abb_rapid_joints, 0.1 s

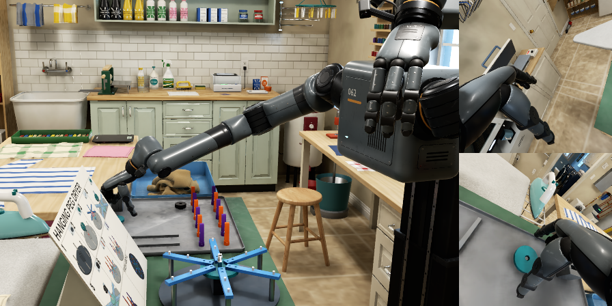R joints 30 60 -44 70 39 -43 53, 655 -509 42, 2 -1 -100, 90 -44 2, 71, tips 17 -13 122, 29 105 124, 6 44 75, -13 40 66. L joints 69 147 -38 144 108 -79 71, 361 397 480, -1 0 -100, -73 -69 0, 96, tips 17 13 122, 29 -106 123, 6 -107 125, -18 -107 121. Torso joints 802. Base. Camera 808 1005 605, -31 -92 -24, -95 32 2
T_ROB_R: MoveAbsJ [29.8,59.7,-43.5,69.7,38.6,-43.1,53.3], vmax, fine, tool0;
T_ROB_R: g_MoveTo 71.0;
T_ROB_R: Set_thumb [16.8,-13.0,121.6];
T_ROB_R: Set_index [29.0,105.1,123.7];
T_ROB_R: Set_middle [5.6,44.0,74.8];
T_ROB_R: Set_ring [-13.1,40.2,66.4];
T_ROB_L: MoveAbsJ [69.2,146.8,-37.6,144.1,108.2,-78.9,71.4], vmax, fine, tool0;
T_ROB_L: g_MoveTo 96.0;
T_ROB_L: Set_thumb [16.9,12.7,121.9];
T_ROB_L: Set_index [29.1,-106.0,123.5];
T_ROB_L: Set_middle [5.6,-106.9,124.6];
T_ROB_L: Set_ring [-18.0,-107.0,121.0];
Set_torso [801.8];
Set_base [0.0,0.0,0.0];

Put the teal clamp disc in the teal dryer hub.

T_ROB_R: MoveAbsJ [30.0,58.3,-44.0,67.3,38.2,-41.7,52.8], vmax, fine, tool0;
T_ROB_R: g_MoveTo 54.9;
T_ROB_R: Set_thumb [16.9,-0.5,123.8];
T_ROB_R: Set_index [27.9,91.7,124.8];
T_ROB_R: Set_middle [5.6,44.0,74.7];
T_ROB_R: Set_ring [-13.2,40.0,66.2];
T_ROB_L: MoveAbsJ [69.2,146.7,-37.6,144.0,108.2,-78.9,71.4], vmax, fine, tool0;
